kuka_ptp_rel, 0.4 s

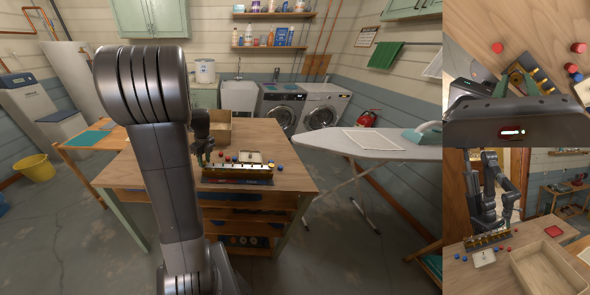R joints 11 18 95 0 67 139, 437 -139 949, -1 0 -100, 50 -87 0, 35. Torso joints 357. Base. Camera -87 -31 1415, 76 -28 -58, -35 -94 0

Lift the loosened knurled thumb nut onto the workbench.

PTP_REL {A1 -0.02, A2 -0.06, A3 0.04, A4 -0.01, A5 0.04, A6 0.91}
GRIP(0.1)
